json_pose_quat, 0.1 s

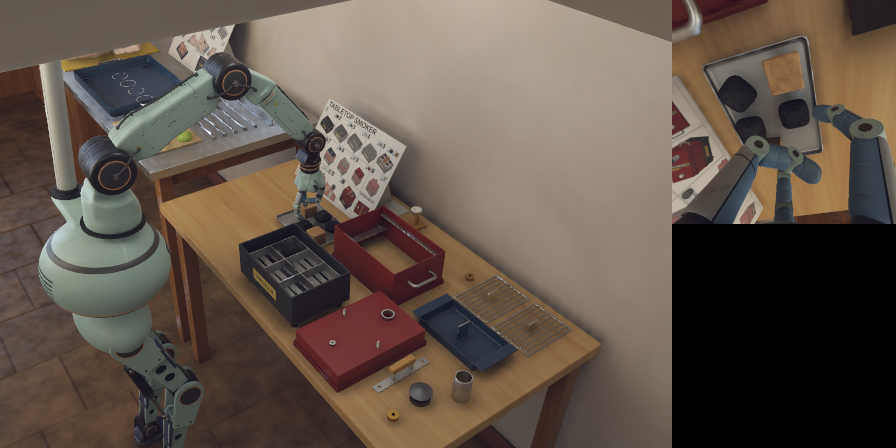R 568 -47 87, 0 0 -100, -71 71 0, 62, tips 0 28 102, 38 23 147, -39 22 147. Base. Camera -436 -1523 1301, 49 65 -58, 81 -59 2
{"arm": {"position": [0.568, -0.047, 0.087], "rotation": [0.001, 0.383, -0.924, 0.001], "gripper": 0.062, "thumb": [0.000, 0.028, 0.102], "index": [0.038, 0.023, 0.147], "middle": [-0.039, 0.022, 0.147]}, "base": [0.000, 0.000, 0.000]}

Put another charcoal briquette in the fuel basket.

{"arm": {"position": [0.568, -0.046, 0.076], "gripper": 0.063, "index": [0.039, 0.022, 0.147]}}
